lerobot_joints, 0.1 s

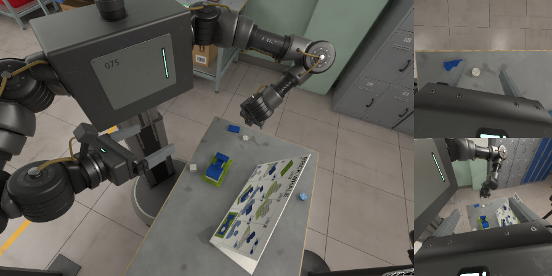R joints 60 46 -31 140 -55 25 -99, 338 -80 1329, -19 93 -31, 94 26 22, 110. L joints 82 44 -138 131 -79 -33 109, 252 441 931, -12 42 -90, 96 27 0, 78. Torso joints 893. Base. Camera 620 -146 1715, -45 36 -82, 60 80 3
{"right_j1.pos": 59.6, "right_j2.pos": 45.8, "right_j3.pos": -30.8, "right_j4.pos": 139.5, "right_j5.pos": -54.9, "right_j6.pos": 24.9, "right_j7.pos": -99.4, "right_grip.pos": 100, "left_j1.pos": 81.8, "left_j2.pos": 44.5, "left_j3.pos": -138.1, "left_j4.pos": 131.4, "left_j5.pos": -78.7, "left_j6.pos": -33.1, "left_j7.pos": 108.6, "left_grip.pos": 71, "t1.pos": 892.8, "forward.pos": 0.0, "left.pos": 0.0, "turn_left.pos": 0.0}

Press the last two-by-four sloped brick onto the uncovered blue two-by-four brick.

{"right_j1.pos": 59.7, "right_j2.pos": 45.8, "right_j3.pos": -30.8, "right_j4.pos": 139.6, "right_j5.pos": -54.9, "right_j6.pos": 24.8, "right_j7.pos": -99.2, "right_grip.pos": 100, "left_j1.pos": 75.2, "left_j2.pos": 43.7, "left_j3.pos": -137.6, "left_j4.pos": 129.2, "left_j5.pos": -75.7, "left_j6.pos": -34.1, "left_j7.pos": 117.5, "left_grip.pos": 71, "t1.pos": 892.6, "forward.pos": 0.0, "left.pos": 0.0, "turn_left.pos": 0.0}
